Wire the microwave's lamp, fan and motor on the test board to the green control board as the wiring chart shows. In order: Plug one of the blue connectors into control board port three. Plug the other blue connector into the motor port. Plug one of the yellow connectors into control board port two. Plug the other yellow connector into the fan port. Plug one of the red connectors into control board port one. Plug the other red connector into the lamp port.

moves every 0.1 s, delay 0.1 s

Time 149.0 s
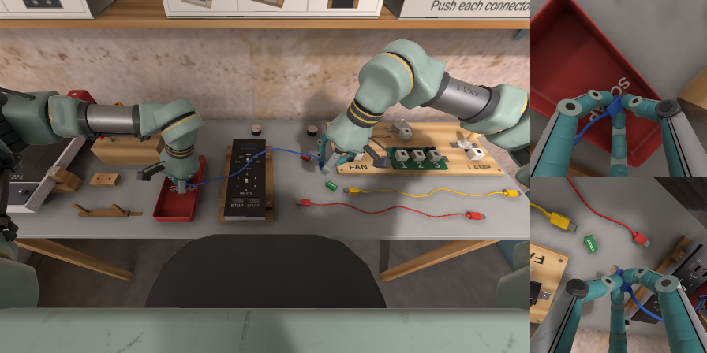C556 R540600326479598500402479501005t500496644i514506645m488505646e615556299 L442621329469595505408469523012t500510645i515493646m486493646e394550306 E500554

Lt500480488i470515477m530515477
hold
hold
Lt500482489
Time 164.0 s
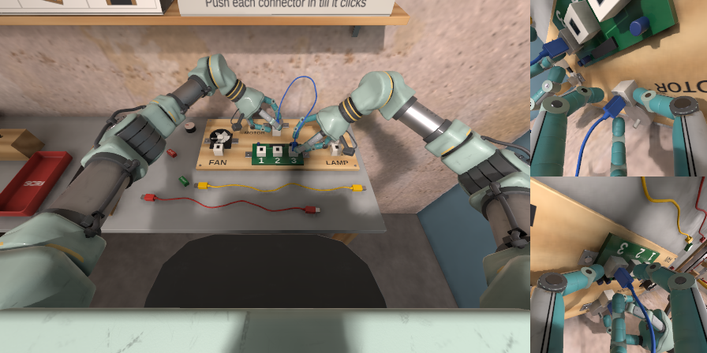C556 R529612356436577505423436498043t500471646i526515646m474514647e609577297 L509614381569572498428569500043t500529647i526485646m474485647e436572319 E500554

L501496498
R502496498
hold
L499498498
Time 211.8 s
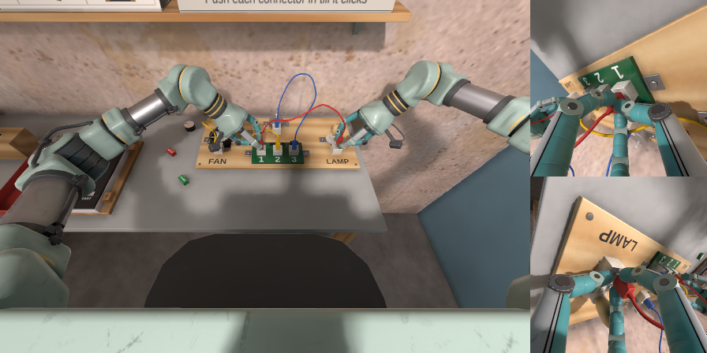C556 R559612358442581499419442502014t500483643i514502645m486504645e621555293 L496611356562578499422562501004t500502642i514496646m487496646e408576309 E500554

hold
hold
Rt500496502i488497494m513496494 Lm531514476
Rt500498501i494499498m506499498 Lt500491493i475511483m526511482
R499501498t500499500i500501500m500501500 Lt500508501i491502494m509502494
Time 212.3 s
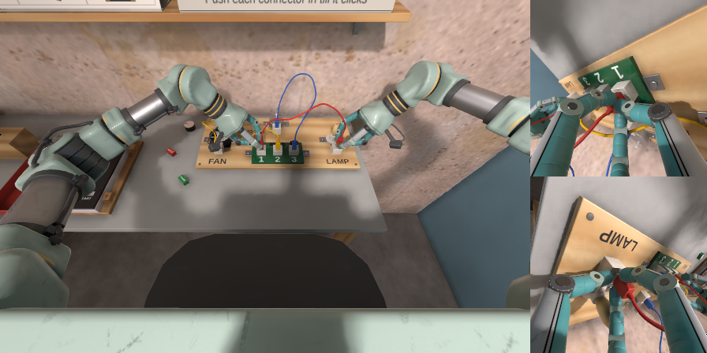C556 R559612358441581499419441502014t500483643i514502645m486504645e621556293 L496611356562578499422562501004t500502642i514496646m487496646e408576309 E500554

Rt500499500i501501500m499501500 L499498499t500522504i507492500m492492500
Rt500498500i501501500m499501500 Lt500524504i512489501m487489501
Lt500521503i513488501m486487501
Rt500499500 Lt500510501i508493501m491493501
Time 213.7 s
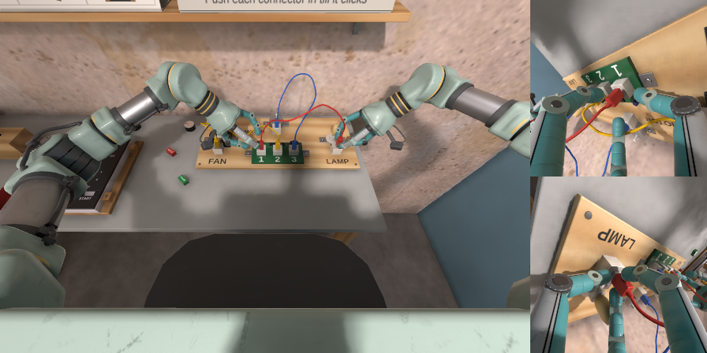C556 R559611358436577501423436501019t500481643i516503645m483505645e621557292 L492608356565576499424565501044t500530646i526485646m474485646e404575308 E500554

R500497499501500502500
hold
hold
R500498499500500500500
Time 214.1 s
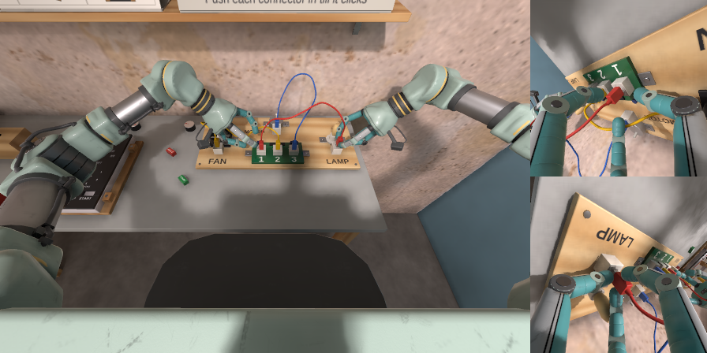C556 R560611358435576501424435501017t500484643i516503645m484505645e622558291 L491607356565576499424565501044t500530646i526485646m474485646e403575307 E500554

hold
R499498499
hold
Rt500498500i502501500m498501500
hold
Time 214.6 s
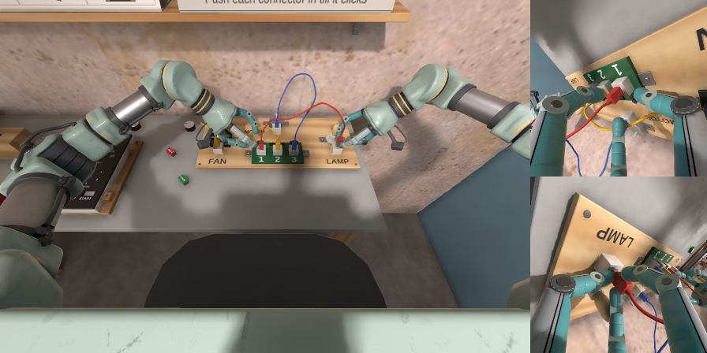C556 R560611358435576501424435501017t500484643i516503645m484505645e622558291 L491607356565576499424565501044t500530646i526485646m474485646e403575307 E500554

hold
Rt500496502i505505501m496504501
Rt500494502i505507501m496505501
Rt500494502i504507501m497505501
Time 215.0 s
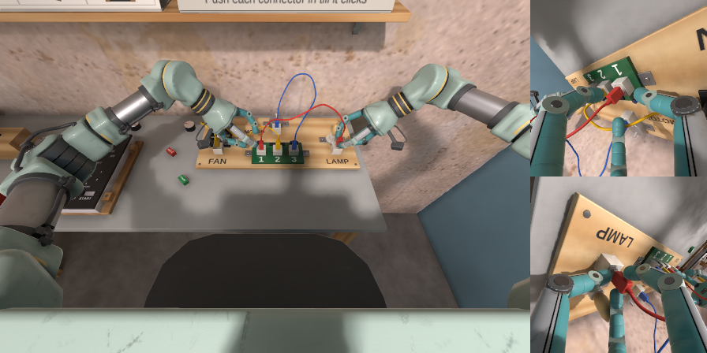C556 R560611358435576501424435501024t500480644i519507646m481508646e622558291 L491607356565576499424565501044t500530646i526485646m474485646e403575307 E500554

Rt500496502m498504501
Rt500498501
hold
R499496498
R499495498
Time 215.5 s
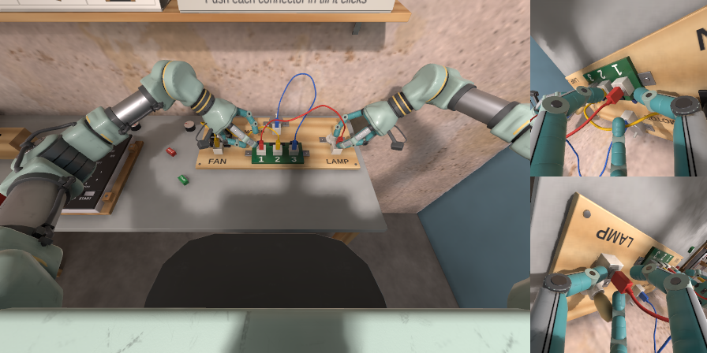C556 R560611358435576501424435501033t500475646i522512646m479513647e622558291 L491607356565576499424565501044t500530646i526485646m474485646e403575307 E500554

hold
Rt500499500
Ri500501500
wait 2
Rt500504500i496498500m504497500
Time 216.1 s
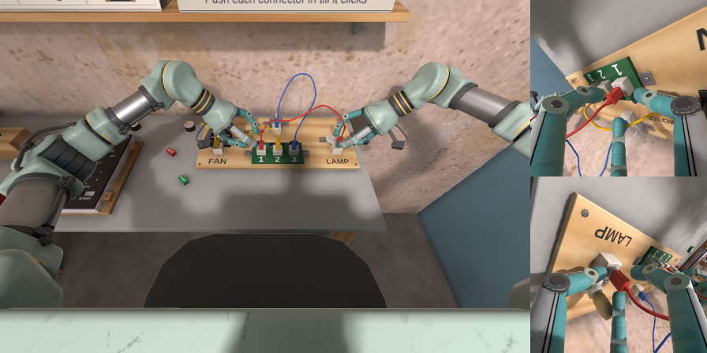C556 R560610358435576501424435501034t500474646i522513647m478513647e622557291 L491607356565576499424565501044t500530646i526485646m474485646e403575307 E500554

R499500499
Rt500504500i496498500m505497500
Rt500504500i496497500m505497500
Rt500504500i496497500m505498500
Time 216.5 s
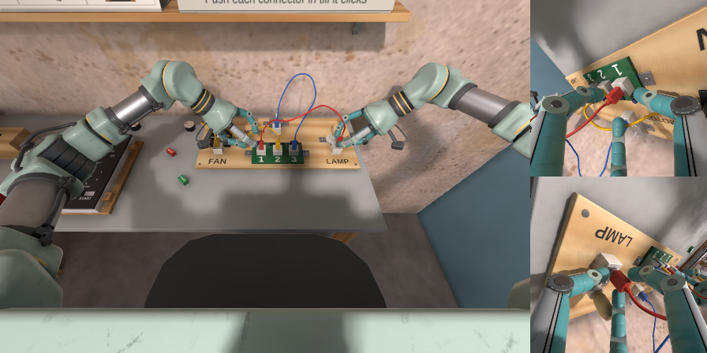C556 R560610358435576501424435501025t500479646i518511647m483510647e622557291 L491607356565576499424565501044t500530646i526485646m474485646e403575307 E500554

Rt500504501i496497500m505497500
Rt500504501i495498500m505497500
Rt500505500i500500499m500500499
Rt500506500i500501499
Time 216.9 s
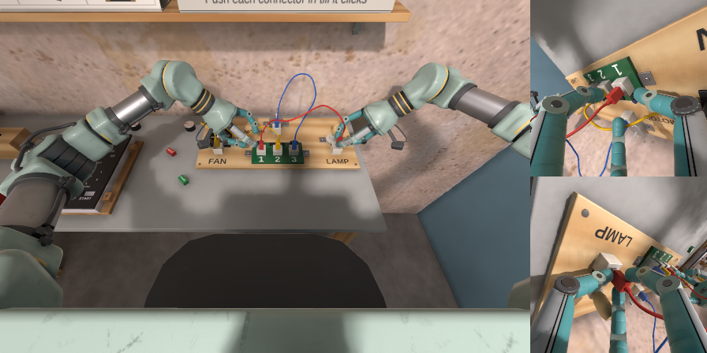C556 R559610358435576501424435501017t500484647i516509648m486508648e622557291 L491607356565576499424565501044t500530646i526485646m474485646e403575307 E500554

Rt500506500
Rt500501499i497499499m503499499
Rt500508495i485491493m515492493
Rt500506496i488493494m512493494
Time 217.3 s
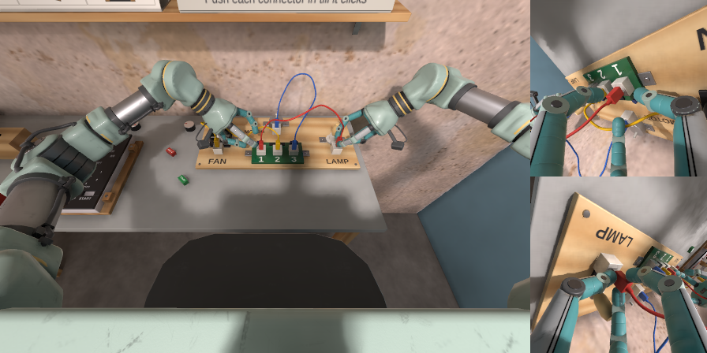C556 R560610358435576501424435501015t500488647i516509647m485508647e622557291 L491607356565576499424565501044t500530646i526485646m474485646e403575307 E500554

Ri488494494m512494494
Rt500506497i487495494m513495494
Rt500507496i486495493m514495493
Rt500508496i485494493m515494493
Rt500509496i484494492m516494492
R499499498t500509495i483493491m518493491
R499502498t500510495i482493490m519493490
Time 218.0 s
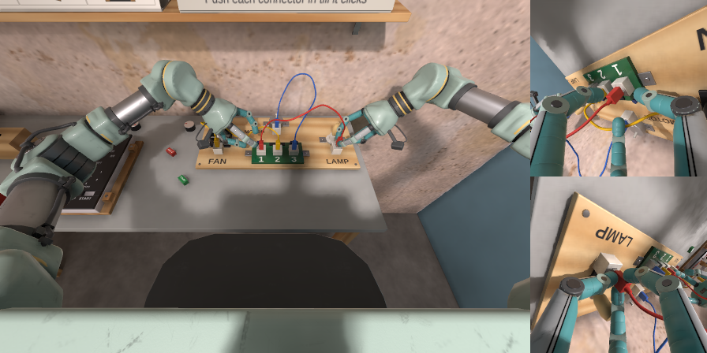C556 R560610358435576501424435501011t500490645i515507646m487506646e622557291 L491607356565576499424565501044t500530646i526485646m474485646e403575307 E500554

R498505498t500510494i481492489m520492489
R498508499t500511494i480492488m521492488
R498510499i479491488m522491487
R498512499t500511494i478490487m523490486
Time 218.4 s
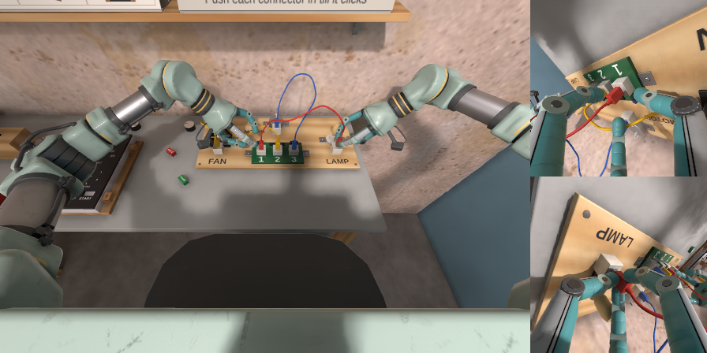C556 R560611358435576502424435501010t500492644i514508646m487507646e622558291 L491607356565576499424565501044t500530646i526485646m474485646e403575307 E500554

R498512499i476489486m524488485
Rt500511494i475488485m525488484
Ri474487484m526487483
Rt500512493i474487482m527487481
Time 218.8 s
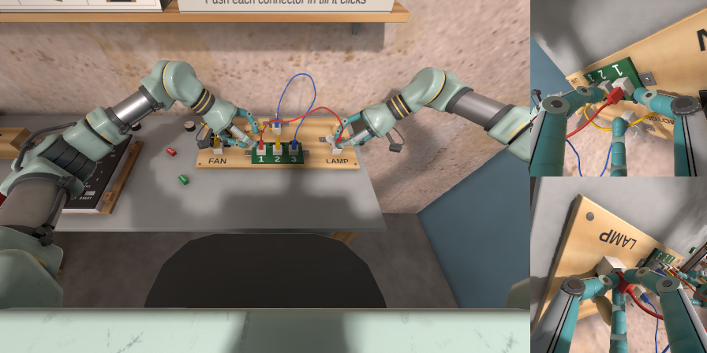C556 R560613359434575502425434500009t500493644i514509646m487507646e622559292 L491607356565576499424565501044t500530646i526485646m474485646e403575308 E500554

R498504498i473486482m528487481
R498501498t500513492i472486480m529486479
R498498498
R499496498t500514491i471485479m531486477
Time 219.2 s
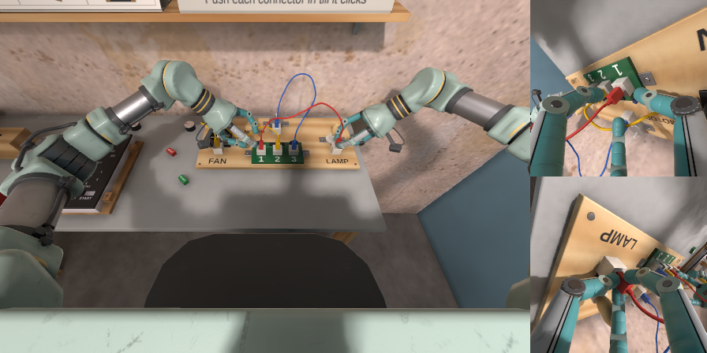C556 R560613359434575502425434501009t500493644i514508646m487507646e622559292 L491607356565576499424565501044t500530646i526485646m474485646e403575308 E500554

R499496498t500515491i470485478m532486476
R499496498t500516490i469485477m533486475
hold
hold
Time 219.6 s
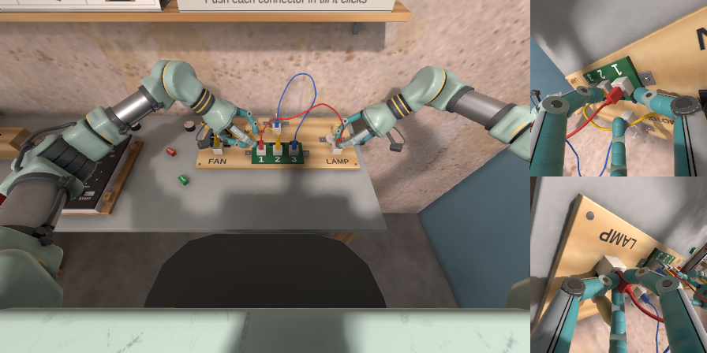C556 R560612358435576501424435501009t500493644i514508646m487506646e622558291 L491607356565576499424565501044t500530646i526485646m474485646e403575307 E500554

R499496497t500508495i483492490m519493489
R500496497t500501500i499500500m501500500
R501496497t500499500i501501500m499501500
R503495496t500498500i502502500m498502500
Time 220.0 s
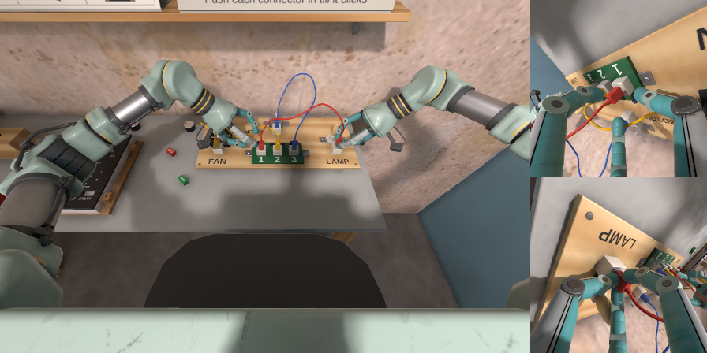C556 R560612358435576501424435501010t500492644i514507646m486506647e622558291 L491607356565576499424565501044t500530646i526485646m474485646e403575307 E500554

R506493496500500501500t500497499i503502499m498502499
R509491496500500502500t500489501i507504500m495504499 L498498498
R513486492t500483502i511507501m490508499 L494495494500500501500
R516481485t500485502i508505501m490508499 L488491487500500502500
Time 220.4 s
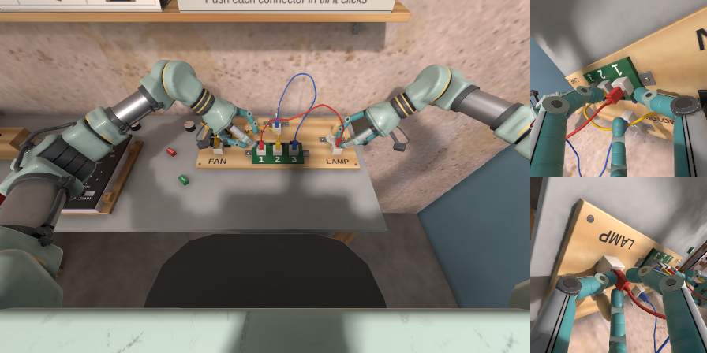C556 R561610357434575501425434501020t500487644i518510646m481509647e623558290 L491607356565576499424565501044t500530646i526485646m474485646e403575307 E500554

R516478474500500496500t500490501m494504500 L482487477500500506500
R514478463500500491500m499501500 L478485467500500510500
R510482453500500484500 L477486459500500514500
R507486448500500480500 L477488455500500517500
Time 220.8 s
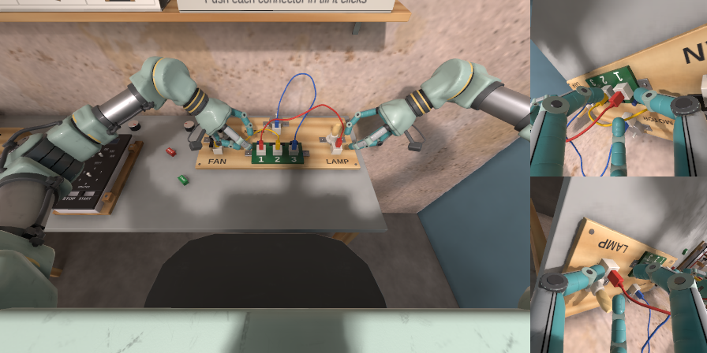C556 R566605351436577501423436501043t500471646i526515647m473515646e628554284 L486604350561579499421561501044t500530646i526485646m474485646e398572305 E500554

R505488448500500479500 L472489456500500518500
R504487451500500481500 L466488461500500518500
R505484456500500483500 L456485466500500516500
R505481459500500485500 L449481471500500514500
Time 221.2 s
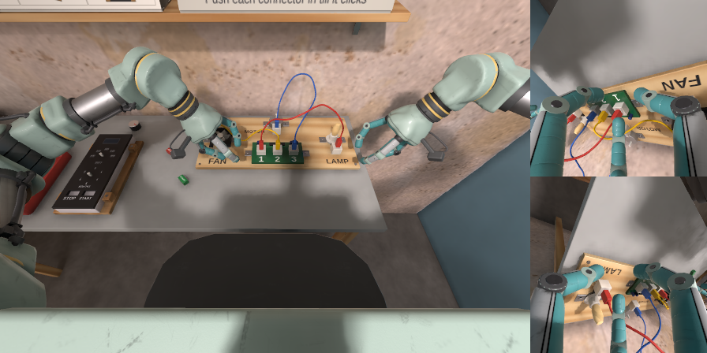C556 R569602337451587501413451501043t500471646i526515647m474515646e634548275 L479601339548588500412548501044t500530646i526485646m474485646e391564303 E500554

R505480462499500486500 L445480474499500513500
R505481464499500488500 L447480476499500512500
R504484471499500490500 L457484481499500510500
R503488478500499493500 L468488486500500507500
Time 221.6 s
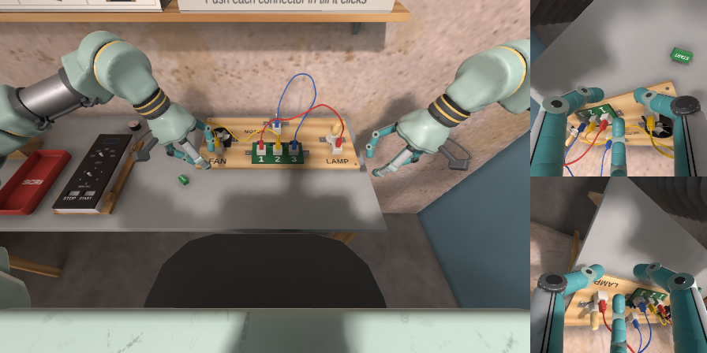C556 R571596323468595501405468501043t500471646i526515647m474515646e637543270 L461595329532595500405532501044t500530646i526485646m474485646e382555296 E500554

L482493491
R501496493 L491496496
R501498498500500499500
L499498499499501501500
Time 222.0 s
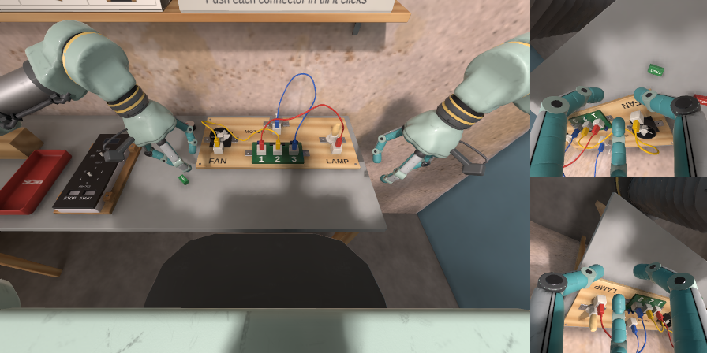C556 R572593318474596501404474501043t500471646i526515647m474515646e638542269 L453593326527596500404527501044t500530646i526485646m474485646e377552292 E500554

hold
hold
hold
hold
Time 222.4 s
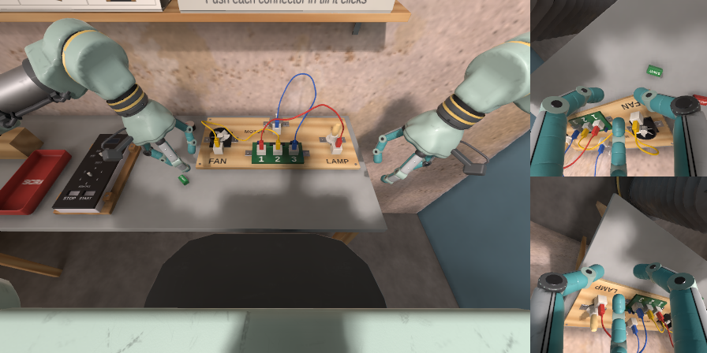C556 R572593318474597501403474501043t500471646i526515647m474515646e638541268 L452592326526597499403526501044t500530646i526485646m474485646e378551292 E500554

hold
hold
hold
hold
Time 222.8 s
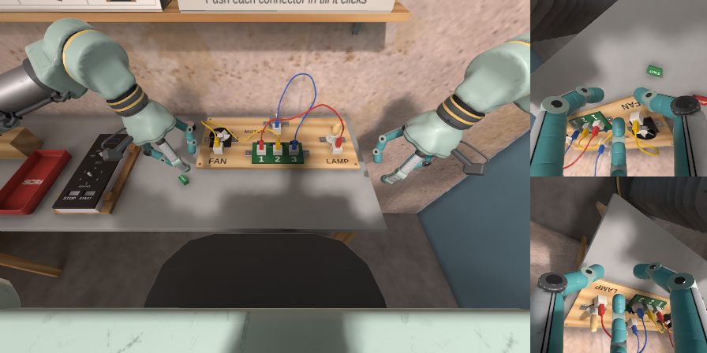C556 R572593318474597501403474501043t500471646i526515647m474515646e638541269 L453592326526597499403526501044t500530646i526485646m474485646e378551292 E500554

hold
hold
hold
hold
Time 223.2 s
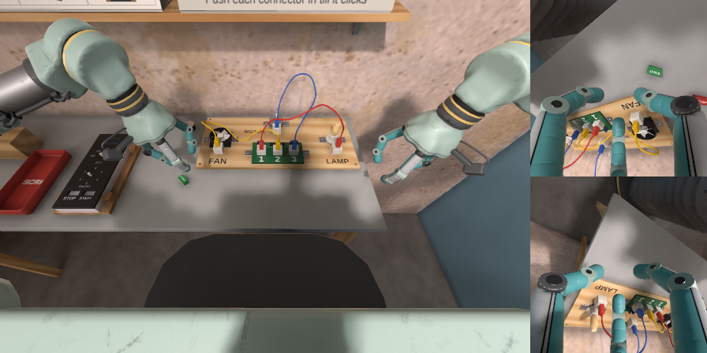C556 R572593318474597501403474501043t500471646i526515647m474515646e638541269 L453592326526597499403526501044t500530646i526485646m474485646e378551292 E500554

done
